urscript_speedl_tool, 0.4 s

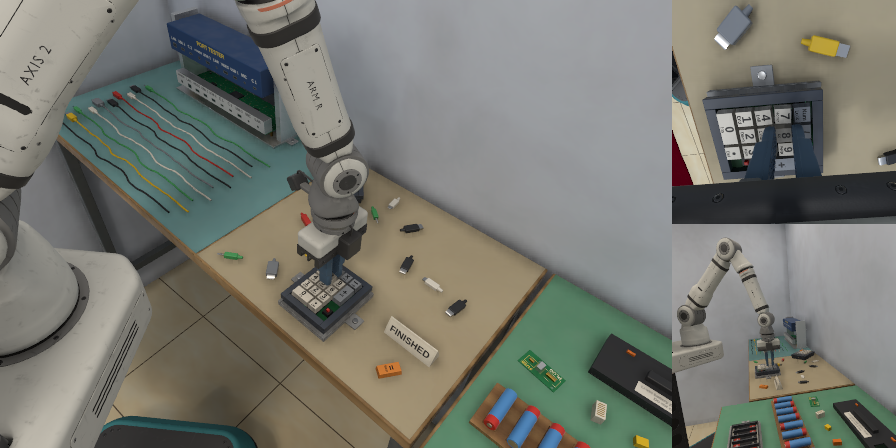R 16 609 513, 0 100 0, 68 0 74, 15. Base. Camera 1479, 3 69 72, 100 -4 0

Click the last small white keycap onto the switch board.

speedl(in_tool([0.000, 0.000, 0.004, 0.00, 0.00, 0.00]), a=5)
rq_move(184)
set_base([0.000, 0.000, 0.000])
